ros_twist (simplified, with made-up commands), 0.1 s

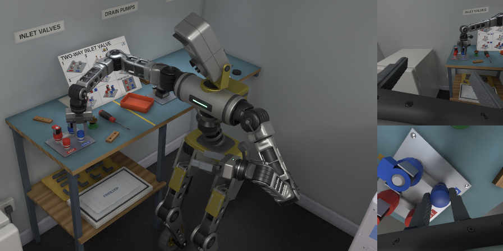R 384 -440 53, 0 0 -100, -82 57 0, 31. L 388 229 304, 28 -96 -7, -91 -25 -34, 110. Base. Camera 1265 823 1154, -66 -50 -57, -64 76 8

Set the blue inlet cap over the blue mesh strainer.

right_twist: {linear: {x: 0.000, y: 0.001, z: 0.000}, angular: {x: -0.07, y: -0.03, z: -0.42}}
right_gripper: {position: 0.020}
left_twist: {linear: {x: 0.000, y: 0.000, z: 0.000}, angular: {x: 0.00, y: 0.00, z: 0.00}}
left_gripper: {position: 0.110}
cmd_vel: {linear: {x: 0.000, y: 0.000}, angular: {z: 0.00}}
